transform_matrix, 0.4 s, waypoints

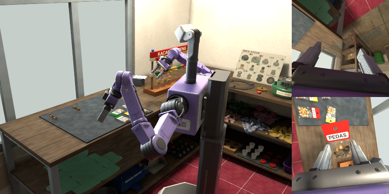R 417 -392 993, 58 29 -76, 81 -25 53, 50. L 355 444 1031, 47 17 -87, -34 94 0, 94. Base. Camera -321 1494 1621, 37 -85 -37, -92 -40 1
right matrix: 0.033 0.814 0.580 0.417 0.924 -0.246 0.293 -0.392 0.381 0.526 -0.760 0.993; gripper: 0.050
left matrix: -0.814 -0.343 0.469 0.355 -0.297 0.939 0.171 0.444 -0.499 -0.001 -0.866 1.031; gripper: 0.094
base: 0.000 0.000 0.000

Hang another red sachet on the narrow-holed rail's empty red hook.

right matrix: 0.158 0.607 0.779 0.377 0.693 -0.630 0.351 -0.528 0.704 0.484 -0.520 1.005; gripper: 0.048
left matrix: -0.814 -0.343 0.469 0.356 -0.297 0.939 0.171 0.444 -0.499 0.000 -0.866 1.031
